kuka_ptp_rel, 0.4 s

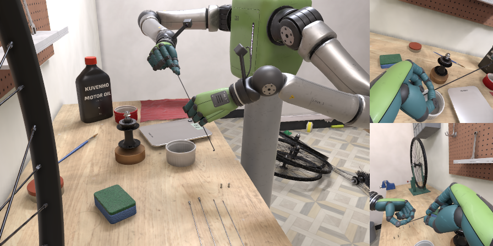R joints 88 28 -97 116 10 -20 121, 439 167 253, -13 80 -58, 76 46 46, 0, tips 15 37 125, 16 53 126, 7 43 72, -10 41 64, -22 39 58. L joints -21 55 25 128 83 -52 41, 426 285 159, 11 -76 -64, -99 -14 -1, 0, tips 18 -39 106, 19 -51 108, 7 -44 68, -10 -42 60, -22 -40 54. Camera 743 1043 469, -33 -86 -38, -93 36 0

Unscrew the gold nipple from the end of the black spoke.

R: PTP_REL {A1 -11.87, A2 -2.83, A3 12.56, A4 -16.50, A5 -22.15, A6 41.76, A7 -24.15}
